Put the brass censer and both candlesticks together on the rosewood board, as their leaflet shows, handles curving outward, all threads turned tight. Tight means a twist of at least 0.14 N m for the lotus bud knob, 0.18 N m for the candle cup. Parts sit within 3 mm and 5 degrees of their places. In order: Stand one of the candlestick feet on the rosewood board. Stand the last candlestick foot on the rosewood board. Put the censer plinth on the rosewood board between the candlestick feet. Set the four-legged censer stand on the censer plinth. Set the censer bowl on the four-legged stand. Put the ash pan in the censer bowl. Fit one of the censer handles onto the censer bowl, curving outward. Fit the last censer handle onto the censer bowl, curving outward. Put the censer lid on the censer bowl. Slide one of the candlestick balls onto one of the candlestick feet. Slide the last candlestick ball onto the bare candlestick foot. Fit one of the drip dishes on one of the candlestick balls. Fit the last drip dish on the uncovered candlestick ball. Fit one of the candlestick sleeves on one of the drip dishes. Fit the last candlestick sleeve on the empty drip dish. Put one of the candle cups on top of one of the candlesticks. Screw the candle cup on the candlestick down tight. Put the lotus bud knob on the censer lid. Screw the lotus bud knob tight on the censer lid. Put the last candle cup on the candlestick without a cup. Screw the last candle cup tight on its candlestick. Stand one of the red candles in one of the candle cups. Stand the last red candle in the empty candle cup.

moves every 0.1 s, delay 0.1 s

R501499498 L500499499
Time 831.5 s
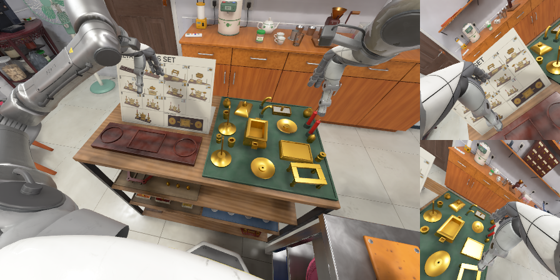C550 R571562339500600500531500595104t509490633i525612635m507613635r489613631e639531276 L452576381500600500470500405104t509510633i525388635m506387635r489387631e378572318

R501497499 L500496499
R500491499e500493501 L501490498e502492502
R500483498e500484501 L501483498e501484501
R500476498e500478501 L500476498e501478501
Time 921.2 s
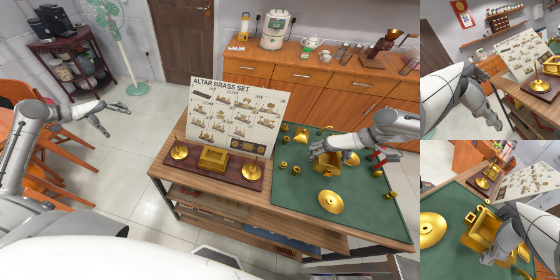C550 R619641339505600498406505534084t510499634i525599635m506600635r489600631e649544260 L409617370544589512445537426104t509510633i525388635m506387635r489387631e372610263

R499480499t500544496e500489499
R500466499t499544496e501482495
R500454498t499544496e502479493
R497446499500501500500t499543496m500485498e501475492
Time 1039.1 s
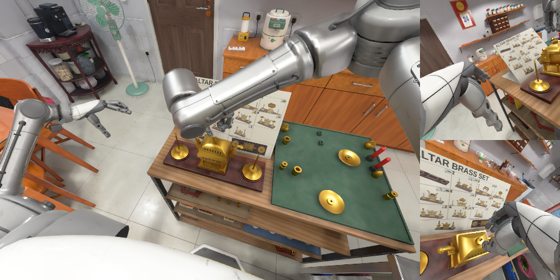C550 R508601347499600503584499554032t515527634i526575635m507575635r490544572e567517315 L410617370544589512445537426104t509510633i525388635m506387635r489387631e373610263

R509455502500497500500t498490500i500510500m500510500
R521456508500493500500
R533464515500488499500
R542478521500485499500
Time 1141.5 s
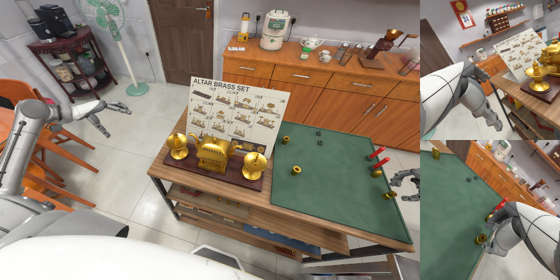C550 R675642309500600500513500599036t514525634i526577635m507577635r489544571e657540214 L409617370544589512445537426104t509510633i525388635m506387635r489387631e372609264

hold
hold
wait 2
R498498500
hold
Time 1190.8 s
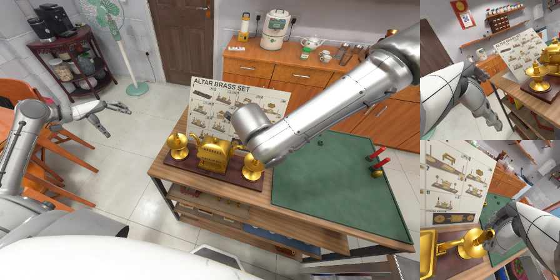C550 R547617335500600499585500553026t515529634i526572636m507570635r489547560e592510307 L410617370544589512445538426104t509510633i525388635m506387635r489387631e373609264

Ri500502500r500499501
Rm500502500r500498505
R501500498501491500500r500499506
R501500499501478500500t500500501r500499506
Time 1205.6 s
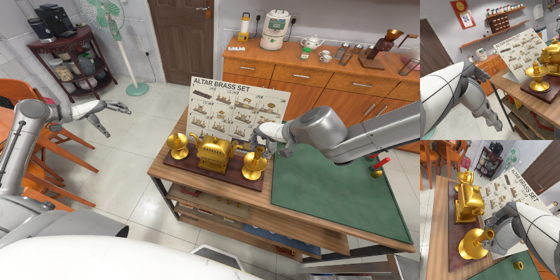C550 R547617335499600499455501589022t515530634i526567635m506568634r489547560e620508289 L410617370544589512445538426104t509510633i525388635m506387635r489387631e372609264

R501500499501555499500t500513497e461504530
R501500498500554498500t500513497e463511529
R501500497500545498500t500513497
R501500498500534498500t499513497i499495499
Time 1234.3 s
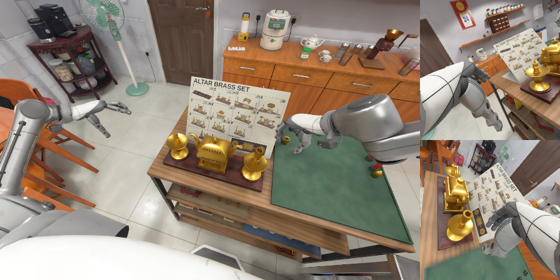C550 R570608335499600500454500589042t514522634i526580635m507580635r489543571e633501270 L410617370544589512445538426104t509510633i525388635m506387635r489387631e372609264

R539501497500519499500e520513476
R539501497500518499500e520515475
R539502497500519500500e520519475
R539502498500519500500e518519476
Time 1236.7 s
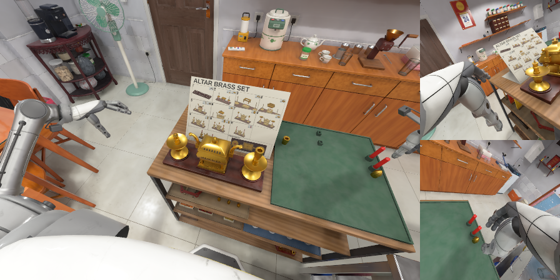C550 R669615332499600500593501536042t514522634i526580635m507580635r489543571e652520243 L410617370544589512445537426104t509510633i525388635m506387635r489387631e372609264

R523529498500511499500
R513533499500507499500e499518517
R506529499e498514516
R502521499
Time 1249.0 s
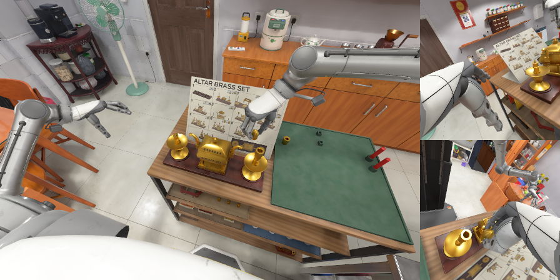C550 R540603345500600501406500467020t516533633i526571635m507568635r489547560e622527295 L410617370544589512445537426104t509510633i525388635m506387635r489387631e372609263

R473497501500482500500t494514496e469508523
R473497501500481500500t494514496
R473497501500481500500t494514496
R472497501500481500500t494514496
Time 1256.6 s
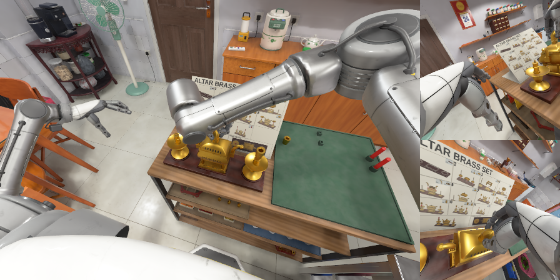C550 R509609347499600500585500553019t516533634i526570634m506566635r489547560e570529317 L410617370544589512445537426104t509510633i525388635m506387635r489387631e373609263

Rt494514496
R501498499t494515496
Rt494515496
Rt496510497i500498500m500493497
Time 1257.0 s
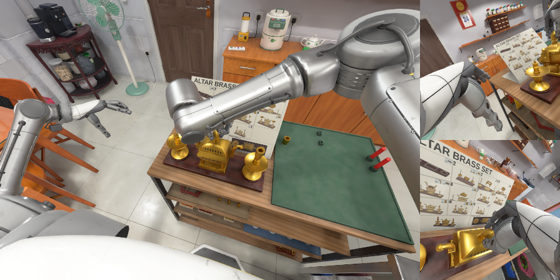C550 R509609347500600500585500553019t516533634i526570634m506566635r489547560e569529317 L410617370544589512445538426104t509510633i525388635m506387635r489387631e373609263

Rt499503499i500499500m500498499
Rt500499500i500501500m500500499
Rm500501500
Rt500499500i500501500
Ri500502500m500501500
Rt500498500i500503500m500502500
Ri500501500m500503500
Rm500502500
Rt500499500m500503500r500498504
R501499498500497500500t500499500m500503500r500499505
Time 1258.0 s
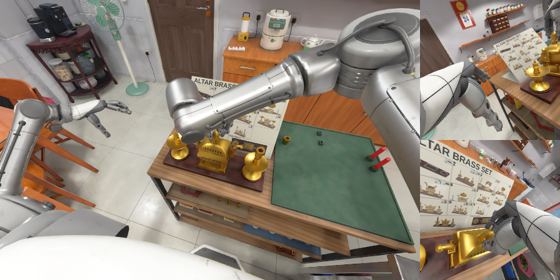C550 R509609347500600500585500553027t515529634i526573634m507571635r489547560e569529317 L410617370544589512445537426104t509510633i525388635m506387635r489387631e373609263

R501499498500486500500t500499500i499501501r500499506
R501499499500473500500t500499500r500499506
R502500499500459501500t500499500r500499505e529492495
R502500499500449501500r500499504
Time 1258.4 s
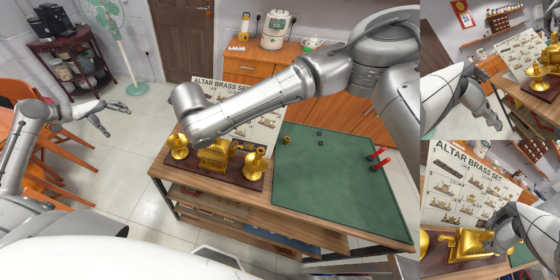C550 R509609347501600500567500574029t515528634i525574635m507574635r489545568e573528317 L410617370544589512445538426104t509510633i525388635m506387635r489387631e373609263

R502499498500444501500r500499502e549493488
R502499498500443501500
R502499499500443501500i500501500e550499483
R502499499500443501500
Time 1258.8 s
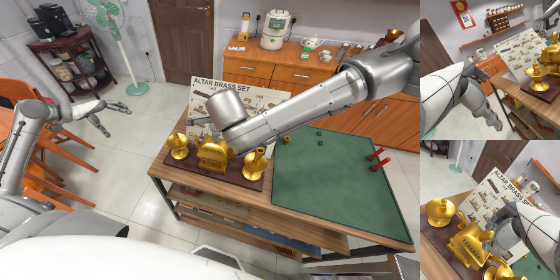C550 R509609347501600499492501600030t515528634i525574635m507574635r489544571e591525312 L410617370544589512445538426104t509510633i525388635m506387635r489387631e372609263

R501499499500443502500e530488484
R501499499500445502500
R501498500499452502500
R500498500499459502500
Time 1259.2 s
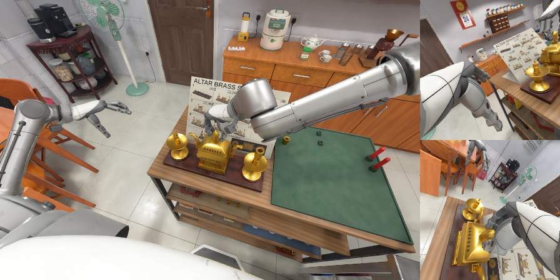C550 R509610347502600500417501556030t515528634i525574635m507574635r489543571e600514305 L410617370544589512445537426104t509510633i525388635m506387635r489387631e372609263

R498498500500463502500
R499496502501463502500e412446498
R500495503501461501500e426475502
R502498499499456499500e455505509
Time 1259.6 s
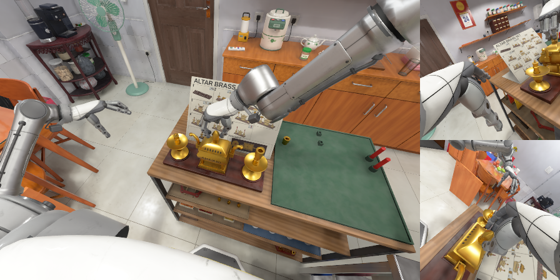C550 R508609348499600502401499510031t515527634i525575635m507574635r489543571e579496305 L410617370544589512445538426104t509510633i525388635m506387635r489387631e373609263

R503500498499451499500e478526516
R503501498499446499500e489541520
R502500499499444499500e491550522
R501500499499443498500e487554520
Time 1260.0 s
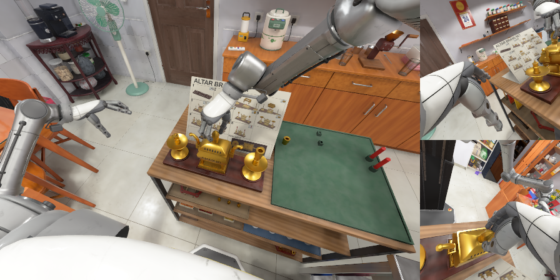C550 R508609348499600501420500440031t515527634i525575635m507574635r489543571e567503309 L410617370544589512444537426104t509510633i525388635m506387635r489387631e372609263

R500500498499444498500e480554517
R500500498499444498500e472546511
R501499499500444498500
R500499498500444498500
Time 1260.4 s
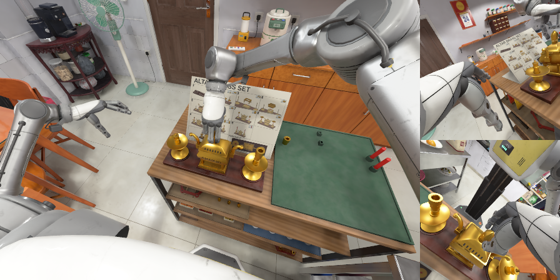C550 R508609348499600501490500400031t515527634i525575635m507574635r489543571e561522316 L410617369544589512445537426104t509510633i525388635m506387635r489387631e373609263

R499499497500444499500
R499499497500444499500e469499496
R501499497500444498500e483499497
R501499498501443498500e490493497
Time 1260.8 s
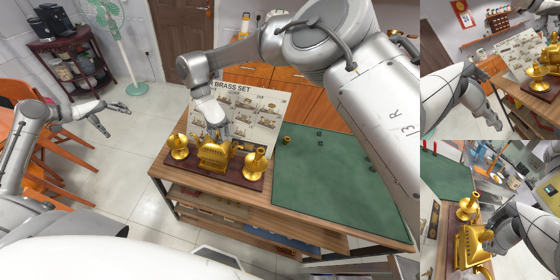C550 R509609347499600500567501425031t515527634i525575635m507574635r489543571e548523315 L410617370544589512445538426104t509510633i525388635m506387635r489387631e373609263

R501499499501443499500
R500498498501443500500
R500498498500443500500
R500498498500447499500
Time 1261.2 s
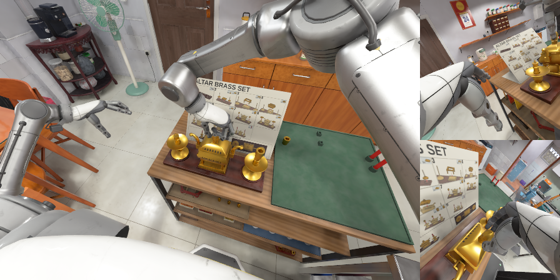C550 R509610347499600500600501499031t515527634i525575635m507574635r489543571e546515313 L410618370544589512445538426104t509510633i525388635m506387635r489387631e373609263

R501498498501457499500
R501499498501470500500
R500499499500486501500
R500499499500496500500
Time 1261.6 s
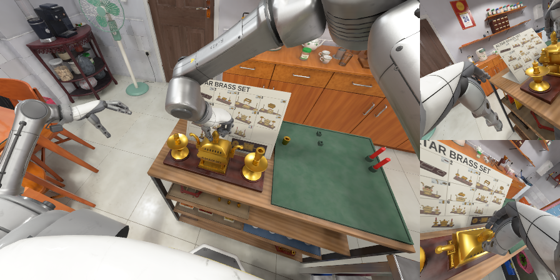C550 R509610347500600500585500553031t515527634i525575635m507574635r489543571e550506311 L410617370544589512445538426104t509510633i525388635m506387635r489387631e373609263

hold
R500499498
hold
hold
R501496499t500503500i500497500m500498500
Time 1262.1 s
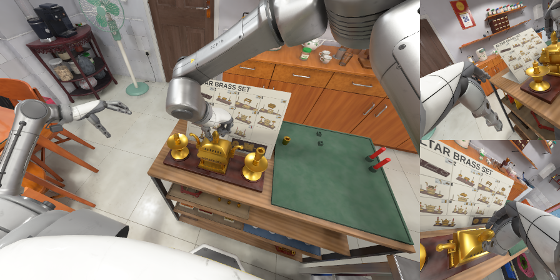C550 R509610347501600500585500553031t515527634i525575635m507574635r489543571e550506310 L410618370544589512445538426104t509510633i525388635m506387635r489387631e373609263

R501493499t501505500i500495500m500496500
Rt501505500m500496500
Rt500499500i500495500m500496500
Rt500499500i500499500m500496500
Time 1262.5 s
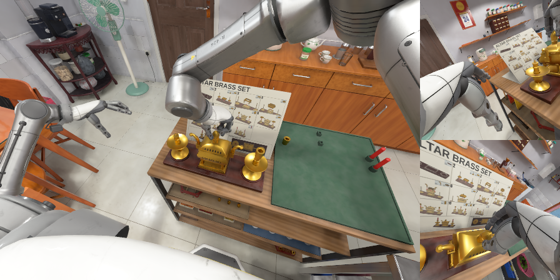C550 R509608347500600500585500553024t515530634i525571636m507570635r489543571e550505310 L410617370544589512445537426104t509510633i525388635m506387635r489387631e373609263

Rm500496501
Rm500496501
Rt500504499i500497499m500499499
R500500498t501509498i500495499m500498498r500500498
R500501498500502501500t501513497i499493498m500495497r500500497
R500500499500513501500t501510498m500495498r500500497
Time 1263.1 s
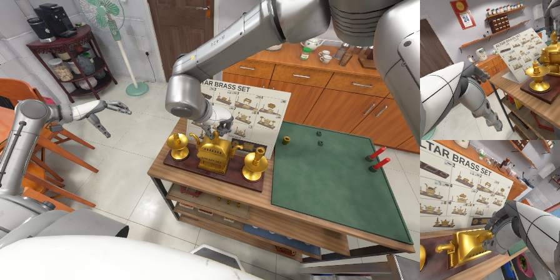C550 R509608347500600500585500553022t515531634i526570636m507567635r489543570e550505310 L410617370544589512445538426104t509510633i525388635m506387635r489387631e373609263

R501500499500526500500t500509498r500500497
R500500499500540500500t501511497i499493498m500495498r500500497
R500500499500551500500t501513497i499492498r500500497
R501500499500556500500t501513496m500495498r500501497
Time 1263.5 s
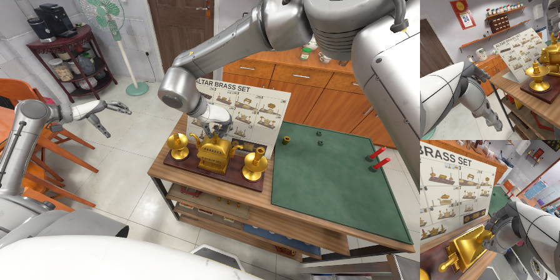C550 R509608347500600500600500501020t515531634i526569635m507566635r489544565e547513313 L410618370544589512445538426104t509510633i525388635m506387635r489387631e373609263

R501500499500556500500t501513496r500501497
R501501499500556500500t501513496r500501497
R502500499500557500500t501513497m500497499
R502500500500557500500t501514497r500501498e517525506
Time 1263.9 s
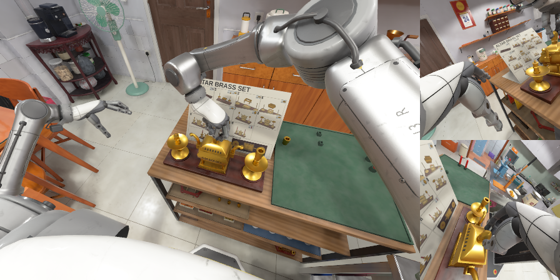C550 R508608347500600500575500434020t515531634i526569635m507565634r489545562e548523315 L410618370544589512445537426104t509510633i525388635m506387635r489387631e373609263

R502500500500557500500t501513497
R502500499501557501500t501514496r500502499
R503500499501557501500t501513496
R503500499500557501500t501514496
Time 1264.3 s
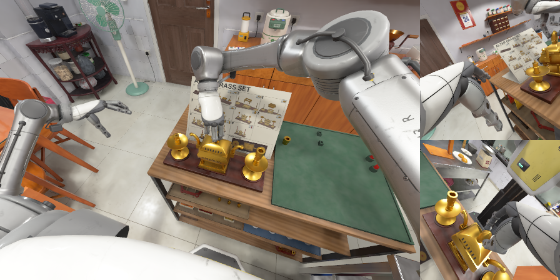C550 R508608347501600501502501400020t515531634i526568635m507565634r489546560e559530317 L410617370544589512445538426104t509510633i525388635m506387635r489387631e373609263

R503500498499557501500t501514496
R503500498500557501500t501514496e554493491
R503500498500557501500t501514496m500498499
R503500497500557502500t501514496
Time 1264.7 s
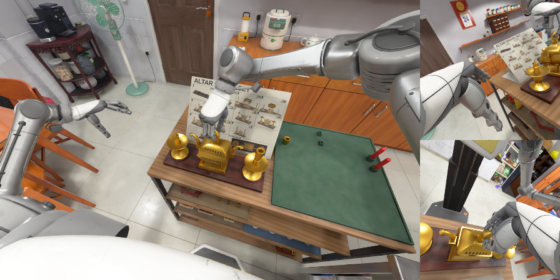C550 R508608348502600500428501431020t515531634i526568635m507565634r489547560e580529315 L410617369544589512445538426104t509510633i525388635m506387635r489387631e373609263

R503500497501557502500t501514496
R502500497501557501500t501514497m500498500
R502500497500557501500t501513497i498492498
R501500497500557501500t501513497
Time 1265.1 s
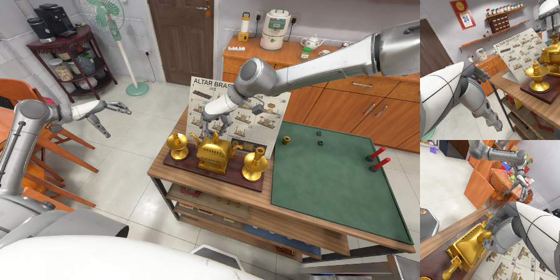C550 R508608348501600500400501507020t515531634i526569635m507566634r489547560e595518308 L410617370544589512445538426104t509510633i525388635m506387635r489387631e372609263

R499500496501557501500t501513496
R498499496501556501500t501514496e434442488
R499499497501556500500t501514496e431456489
R502500499501557499500t501514496e437473491
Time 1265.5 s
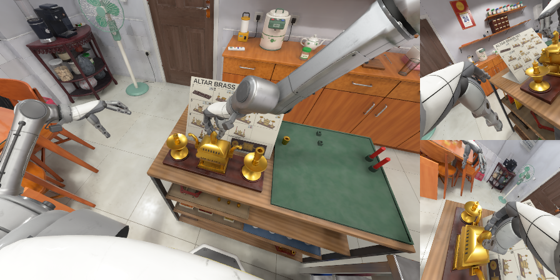C550 R507608348498600499438500578020t515531634i525568635m507565635r489547560e579494303 L410617370544589512445537426104t509510633i525388635m506387635r489387631e372609263

R504500499502557498500t501514496e447489496
R504501498501558498500t501514496e460503503
R503501498501558498500t501515496e467514508
R502501498501557498500t500514496e480527516
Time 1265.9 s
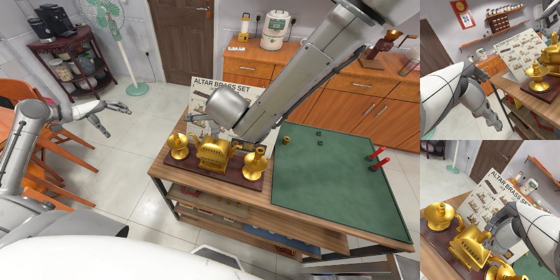C550 R508608348498600499517501599019t515531634i525568635m507565635r489547560e560488302 L410617370544589512445538426104t509510633i525388635m506387635r489387631e373609264

R501501497500555498500t500514496e486535519
R502501497499547498500t500514496
R501501497499535498500t500514496
R501500498500519498500t500514496m500499500
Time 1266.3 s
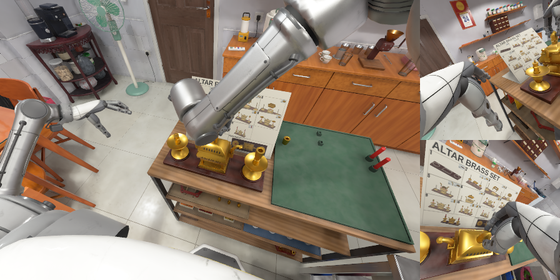C550 R508608347499600500578501562019t515531634i525568635m507565635r489547560e553498307 L410617370544589512445537426104t509510633i525388635m506387635r489387631e373609264

Rt500514496
Rt500514496
Rt500514496
R502500499500501500500t500514496
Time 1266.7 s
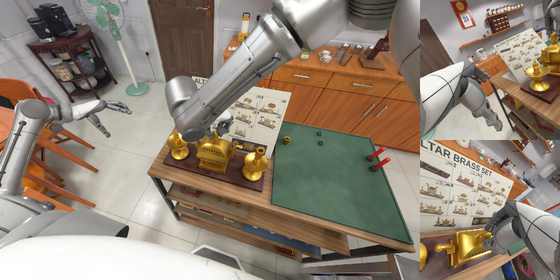C550 R508608347500600500584500554019t515531634i525568635m507565635r489547560e550500308 L410617370544589512445538426104t509510633i525388635m506387635r489387631e373609264

Rt500514496
Rt500514496
Rt500511497i499495498
Rt500504499i500498499m500499500
Rt500499500i500501500m500501500
hold
Ri500501500m500502500
Rt500499500i500501500m500502500
Rt500498500i500503500m500503500
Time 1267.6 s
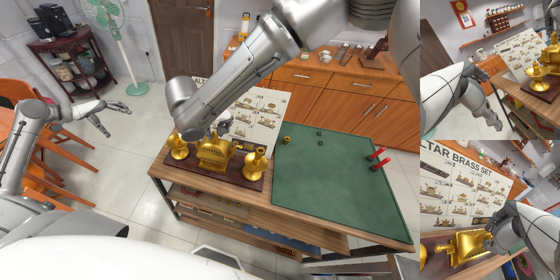C550 R509608347500600500585500553023t515529634i526569635m507567635r489547560e550500308 L410617370544589512445538426104t509510633i525388635m506387635r489387631e373609264

Rt499497500i500504500m500504500
Rt500497500
hold
R501499499501498500500t500501500i500501500m500504500r500498504
